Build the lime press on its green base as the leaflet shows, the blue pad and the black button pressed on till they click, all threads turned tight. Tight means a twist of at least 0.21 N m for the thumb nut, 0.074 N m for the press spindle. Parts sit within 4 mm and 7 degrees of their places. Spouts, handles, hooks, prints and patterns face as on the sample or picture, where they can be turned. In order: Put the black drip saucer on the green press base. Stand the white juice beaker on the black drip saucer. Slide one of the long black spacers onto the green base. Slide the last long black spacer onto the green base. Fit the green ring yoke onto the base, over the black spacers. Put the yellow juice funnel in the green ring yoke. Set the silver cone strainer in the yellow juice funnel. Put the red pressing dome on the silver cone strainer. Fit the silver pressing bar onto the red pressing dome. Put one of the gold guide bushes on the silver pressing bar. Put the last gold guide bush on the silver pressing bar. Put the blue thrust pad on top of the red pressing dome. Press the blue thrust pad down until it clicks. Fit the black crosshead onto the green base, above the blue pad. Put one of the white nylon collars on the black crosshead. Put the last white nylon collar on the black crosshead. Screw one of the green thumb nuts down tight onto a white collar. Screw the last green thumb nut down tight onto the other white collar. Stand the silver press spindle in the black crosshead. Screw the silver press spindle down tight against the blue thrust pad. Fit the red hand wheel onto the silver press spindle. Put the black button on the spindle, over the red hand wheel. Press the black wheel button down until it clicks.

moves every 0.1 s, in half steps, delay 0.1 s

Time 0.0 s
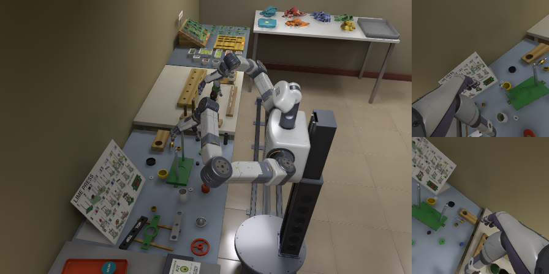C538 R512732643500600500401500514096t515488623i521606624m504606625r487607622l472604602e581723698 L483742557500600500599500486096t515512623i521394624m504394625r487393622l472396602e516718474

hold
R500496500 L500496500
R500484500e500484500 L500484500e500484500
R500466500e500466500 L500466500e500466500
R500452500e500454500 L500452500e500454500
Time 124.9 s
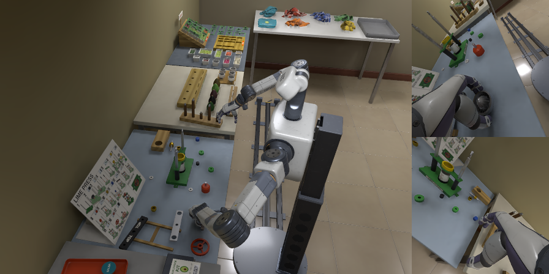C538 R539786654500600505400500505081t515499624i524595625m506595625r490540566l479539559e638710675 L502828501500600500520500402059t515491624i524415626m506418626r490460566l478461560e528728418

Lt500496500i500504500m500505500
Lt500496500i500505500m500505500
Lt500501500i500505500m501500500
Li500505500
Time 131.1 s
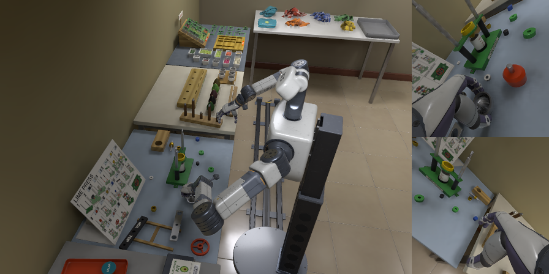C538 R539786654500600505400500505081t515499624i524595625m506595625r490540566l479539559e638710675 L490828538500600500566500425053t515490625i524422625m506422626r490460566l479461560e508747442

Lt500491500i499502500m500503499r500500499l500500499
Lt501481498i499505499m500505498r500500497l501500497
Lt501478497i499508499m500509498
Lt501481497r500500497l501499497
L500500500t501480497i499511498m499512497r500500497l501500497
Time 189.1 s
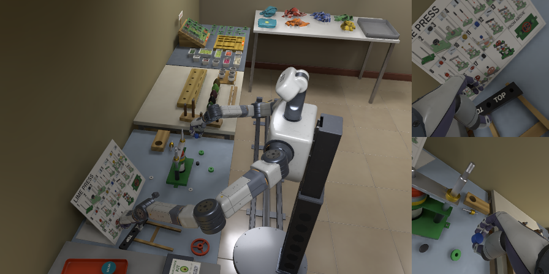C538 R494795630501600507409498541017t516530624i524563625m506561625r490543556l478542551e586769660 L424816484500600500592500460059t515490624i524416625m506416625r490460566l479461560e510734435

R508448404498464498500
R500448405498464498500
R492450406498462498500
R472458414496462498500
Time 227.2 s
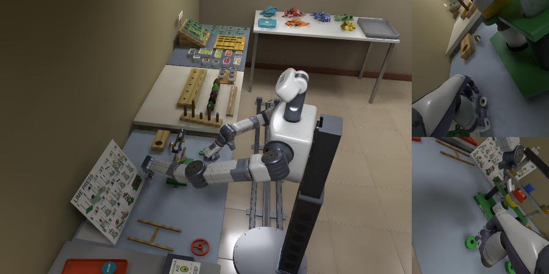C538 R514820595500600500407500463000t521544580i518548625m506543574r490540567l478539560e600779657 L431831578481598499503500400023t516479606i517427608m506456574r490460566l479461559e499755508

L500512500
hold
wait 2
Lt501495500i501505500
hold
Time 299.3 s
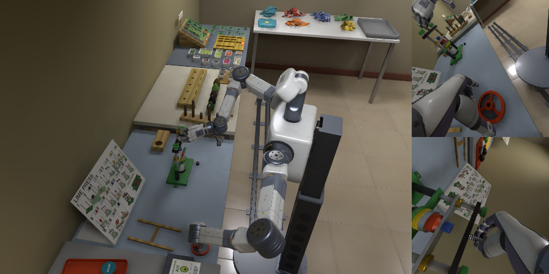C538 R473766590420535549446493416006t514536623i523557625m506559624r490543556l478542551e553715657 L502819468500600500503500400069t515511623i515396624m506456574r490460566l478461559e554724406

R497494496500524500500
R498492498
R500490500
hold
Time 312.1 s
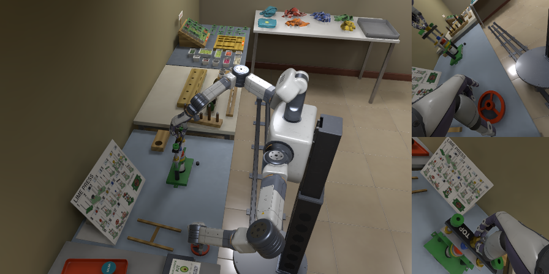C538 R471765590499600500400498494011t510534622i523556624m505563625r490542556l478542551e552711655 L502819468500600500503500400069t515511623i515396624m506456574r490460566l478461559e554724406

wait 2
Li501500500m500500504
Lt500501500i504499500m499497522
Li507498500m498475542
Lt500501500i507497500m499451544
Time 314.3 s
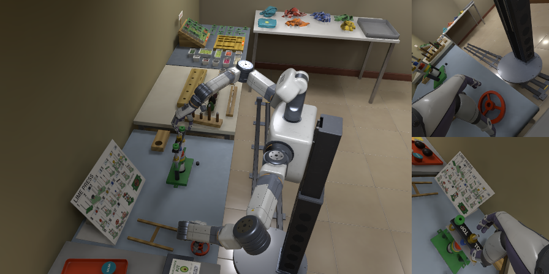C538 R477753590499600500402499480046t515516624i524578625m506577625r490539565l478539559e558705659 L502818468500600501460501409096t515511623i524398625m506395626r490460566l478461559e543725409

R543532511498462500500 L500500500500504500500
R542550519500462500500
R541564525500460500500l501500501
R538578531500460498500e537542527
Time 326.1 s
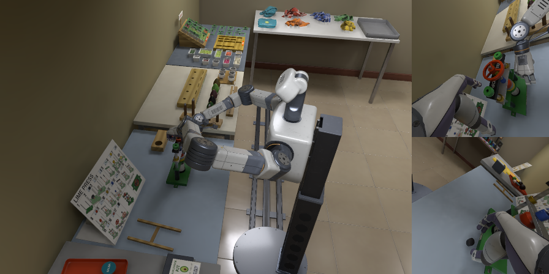C538 R496818607500600500485500401046t515516624i524578625m506577625r490540566l479539560e567745663 L473758559491600501557506418096t515510624i524400626m507396625r490460565l479461559e502686463

L517520395499482494500e530546401
L515526393499484494500
L515528393499484494500e547562401
L517528395499484496500
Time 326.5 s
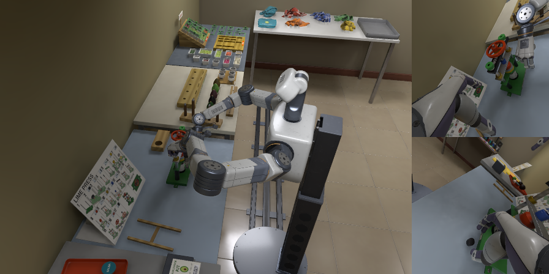C538 R496818607500600500485500401046t515516624i524578625m506577625r490540566l479539560e567745663 L476762537495600499568503426096t515510624i524400626m507396625r490460566l478461559e509694442

L519530398500484496500e566568409
L519532398500484496500e575574413
L517534397500484496500
L517534397499486496500
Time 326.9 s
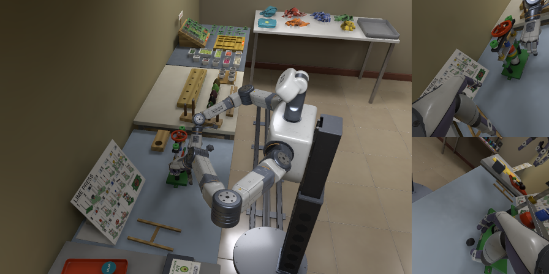C538 R496818608500600500485500401046t515516624i524578625m506577625r490540566l479539560e567745663 L480769515498600500576502435096t515510624i524400626m507396625r490460566l478461559e523708422

L518534402500486496500
L516530417500488498500
L512524435500490498500
L504514464
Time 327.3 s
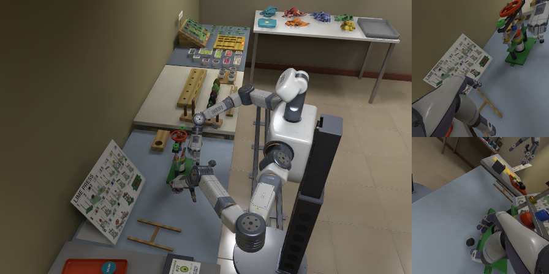C538 R496818607500600500485500401046t515516624i524578625m506577625r490540566l479539560e567745663 L484775496499600500582501442096t515510624i524400626m507396625r490460566l478461559e542722410

L499504488
hold
hold
hold
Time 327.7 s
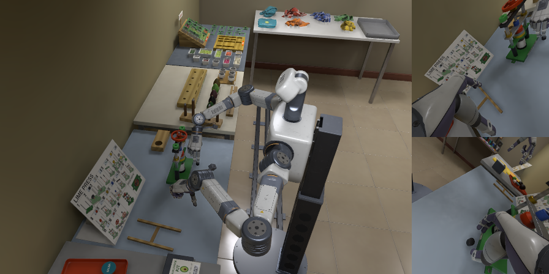C538 R496818608500600500485500401046t515516624i524578625m506577625r490540566l479539560e567745663 L484776493500600500583500444096t515510624i524400626m507396625r490460566l478461559e547725408

hold
R498500500
R496502500
hold
hold
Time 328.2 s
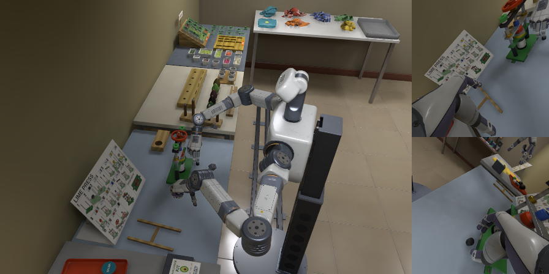C538 R495818607500600500485500401046t515516624i524578625m506577625r490540566l479539560e566745663 L484776493500600500583500444096t515510624i524400626m507396625r490460566l478461559e547725408

hold
R502518500t500505500i500496500m500495500
R502538502500498500500
R502542500i500495500
R500534500t500504500i500496500m500495500
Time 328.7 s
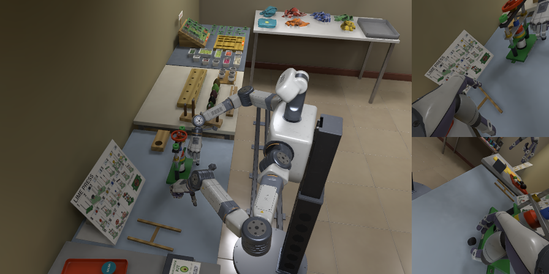C538 R496822608500600500486500401040t515519624i524575625m506573625r490540566l479539560e566747662 L484776493500600500583500444096t515510624i524400626m507396625r490460566l478461559e547725408

R500526500i500496500
R500522500t500503500i500496500m500496500
R500512500t500504500i500496500m500495500
Rt500504500i500496500
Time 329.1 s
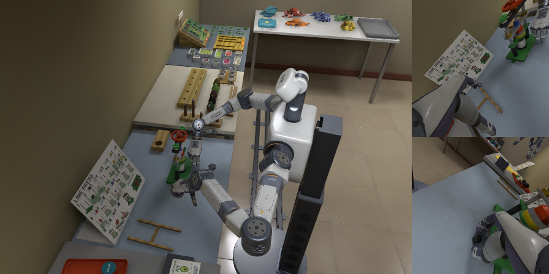C538 R496828608500600500486500401031t515523624i524570625m506569625r490540566l479539560e566751660 L484776493500600500583500444096t515510624i524400626m507396625r490460566l478461559e547725408

Rt500504500i500496500m500495500
Rt500504500i500496500m500495500
Rt500504500i500496500m500495500
Rt500504500i500496500m500495500
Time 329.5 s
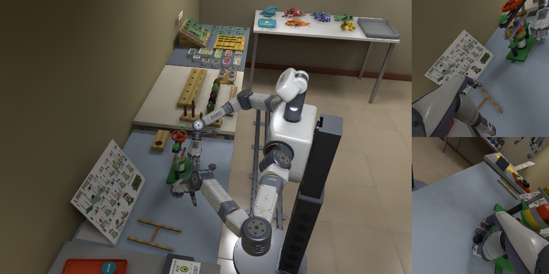C538 R496828608500600500486500401021t515528624i524565625m506563625r490540566l479539560e566751660 L484776493500600500583500444096t515510624i524400626m507396625r490460566l478461559e547725408

Rt500504500i500496500m500495500
Rt500499500i500496500m500501500
Ri500495500m500501500
Rt500504499i500499500m500497499
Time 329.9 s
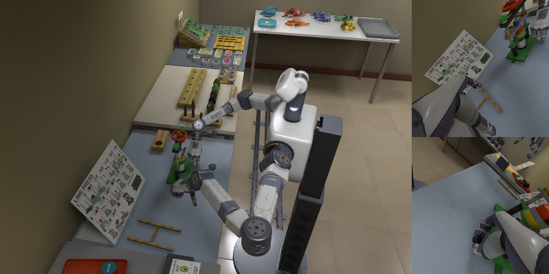C538 R496828608500600500486500401016t515529625i524561625m507559626r490540566l479539560e566751660 L484776493500600500583500444096t515510624i524400626m507396625r490460566l478461559e547725408

Rt501511498i499498499m500494498r500500498l500500499
Rt501512497r500500497l500500497
Ri499497499
Ri499496498m499495498r500500497l501500497
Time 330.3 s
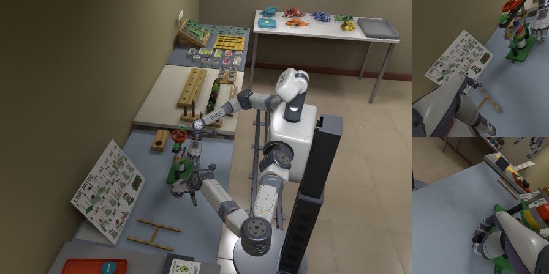C538 R496828608500600500486500401014t515530624i524560625m507559625r490540565l479539559e566751660 L484776493500600500583500444096t515510624i524400626m507396625r490460566l478461559e547725408

Rt500510497i499495498m499494497r500500497l501500498
Rl500500498
Rm500494498r500500497l500500498
Rt501511497l500500498
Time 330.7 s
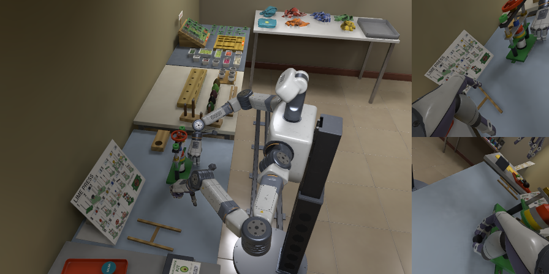C538 R496828608500600500486500401013t515531624i524560625m506559625r490540561l479540555e566751660 L484776493500600500583500444096t515510624i524400626m507396625r490460566l478461559e547725408

hold
R500498500r500501497l500501498
R500486500e499486506
R500470500e501478510
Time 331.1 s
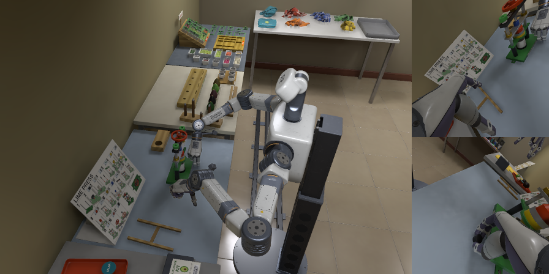C538 R496828608500600500486500401013t515531624i524560625m506559626r491540559l479540554e566751660 L484776493500600500583500444096t515510624i524400626m507396625r490460566l478461559e547725408

R500444500r499501499l500501499e504468515
R500420500e508460519
R500402498e509454521
R503398494498504500500t500510497r500502499l500501499e513454522
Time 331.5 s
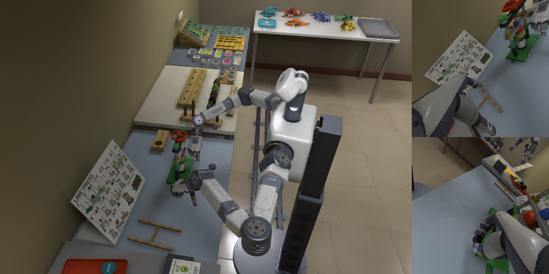C538 R496817608500600500486500401013t515531624i524560625m506559626r490541557l478541552e566745663 L484776493500600500583500444096t515510624i524400626m507396625r490460566l478461559e547725408

R510396487494508501500e517454522 L500500500
R517400478492514501500e529458526
R524402469490520503500e535462527
R523406465489526505500e535462525
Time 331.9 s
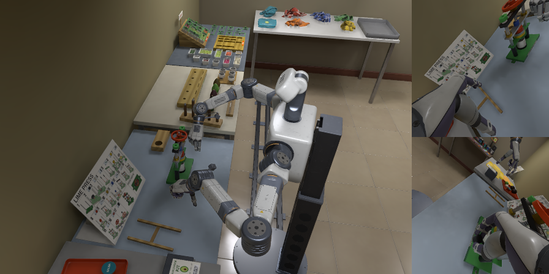C538 R497796605499600497480497402013t515531624i524560625m506559626r490543556l478542551e570735668 L484777493500600500583500444096t515510624i524400626m507396625r490460566l478461559e547725408

R510404471492530503500e524456517
R490402481496532501500e511452509
R473402493500532498500t501511498m499493497e492448499
R460404499504532497500e481446492
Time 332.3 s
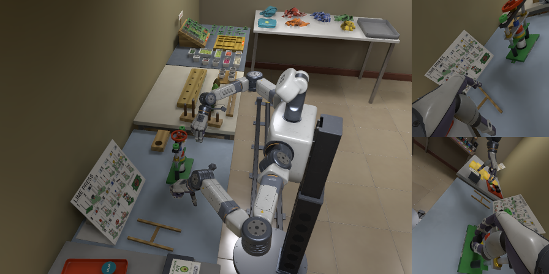C538 R500778599495600492463491407013t515531624i524560625m506559626r490543556l478542551e575726672 L484776493500600500583500444096t515510624i524400626m507396625r490460566l478461559e547725408

R446412499506532497500e468442482
R433422492507534495500t500511497
R420448480505532493500
R413472469505530495500
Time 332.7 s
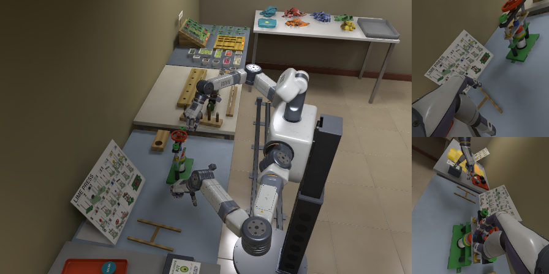C538 R489757598497600497440496420013t515531625i524560625m506558625r490543556l478542551e569714668 L484777493500600500583500444096t515510624i524400626m507396625r490460566l478461559e547725408

R422496466504524497500t500513496i499494498
R439506470502518498500t501514495m500492496
R468508482500510498500
Rt501514496
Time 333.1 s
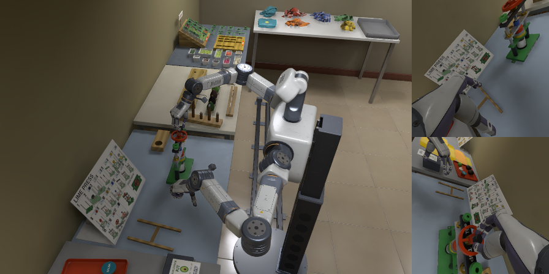C538 R473754592500600500426500432013t515531624i524560625m506558625r490543556l478542551e555710658 L484777493500600500583500444096t515510624i524400626m507396625r490460566l478461559e547725408

hold
hold
R500502500
hold
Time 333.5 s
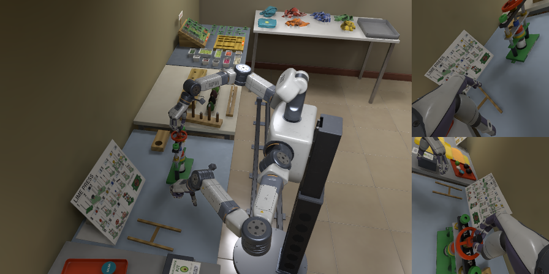C538 R472754591501600500425500434013t515531624i524560625m506558625r490543556l478542551e554710657 L484776493500600500583500444096t515510624i524400626m507396625r490460566l478461559e547725408

R500502500
R500502500
hold
hold
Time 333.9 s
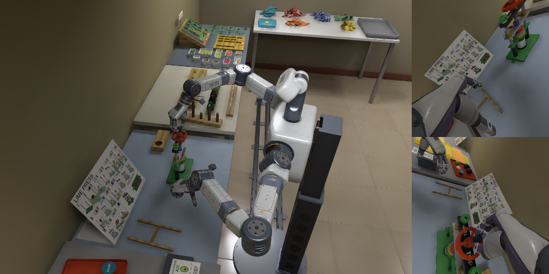C538 R472754591501600500425500433013t515531624i524560625m506558625r490543556l478542551e554710657 L484776493500600500583500444096t515510624i524400626m507396625r490460566l478461559e547725408

hold
R500504498503500504500
R500508496505500509500
R502512496505500507500e504494502
R500514498e502494500
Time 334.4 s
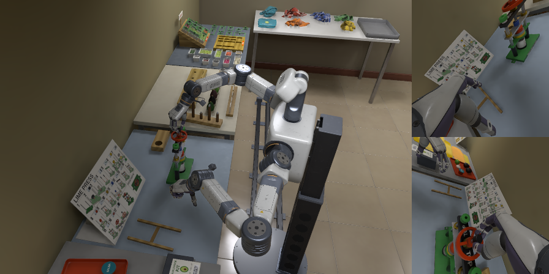C538 R471755591498600502425500433013t515531624i524560625m506558625r490543556l478542551e555710657 L484777493500600500583500444096t515510624i524400626m507396625r490460566l478461559e547725408

R500518500
R500518500
R500512500
hold
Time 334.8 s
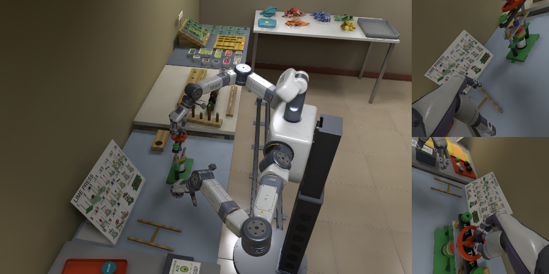C538 R472759591497600503425500433013t515531624i524560625m506558625r490543556l478542551e555710657 L484777493500600500583500444096t515510624i524400626m507396625r490460566l478461559e547725408

hold
hold
Rt500514496
Rt500507498i500497499m500496498
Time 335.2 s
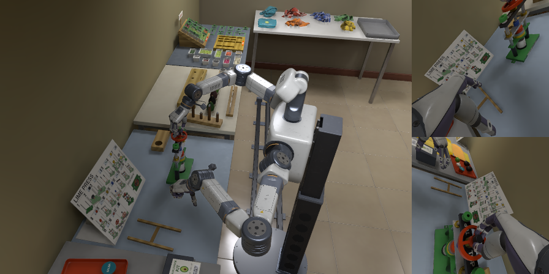C538 R471759591497600503425499433013t515531624i524560625m506558625r490543556l478542551e555710657 L484776493500600500583500444096t515510624i524400626m507396625r490460566l478461559e547725408

R500498500t501500500i500500501m500499500
Rt500498500i500502500m500502500
Rt500496500i500504500m500504500
Rt500492500i500510500m500512500r500499502l500499501
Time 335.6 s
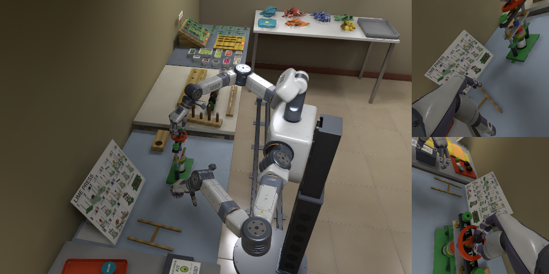C538 R471759591497600503425500433016t515529625i524561625m506559625r490543556l478542551e555710657 L484776493500600500583500444096t515510624i524400626m507396625r490460566l478461559e547725408

Rt500492500i500509500m500512500r500497504l501497503
R500488500498500500500t500496500m500508500r500499505l501497504
R500468502492500499500i500502500r500499503l501499505
R500458504484500502500t500501500r500501504l500500504
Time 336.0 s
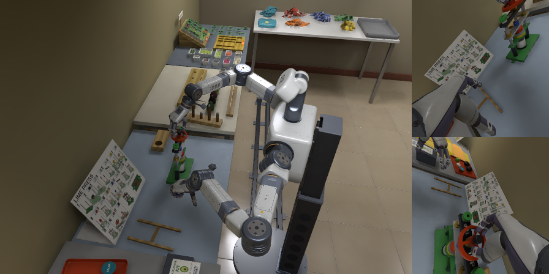C538 R472758591497600502425499433034t515522625i524570625m506571625r490541559l479540554e555710657 L484776493500600500583500444096t515510624i524400626m507396625r490460566l478461559e547725408

R501466506477500509500l500500502
R503480506472500515500r500500503l500500502
R503486508469500518500l500500502
R501488508474500517500r500500502
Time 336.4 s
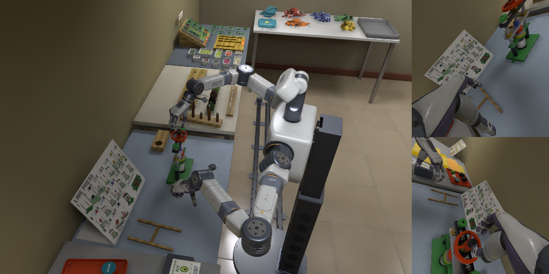C538 R472752591493599490426488434034t515522625i524571625m506571625r490542563l478539557e559713661 L484777493500600500583500444096t515510624i524400626m507396625r490460566l478461559e547725408

R501492506478500513500r500499502
R500494502487500508500l501500501
R500498500494500503500
hold
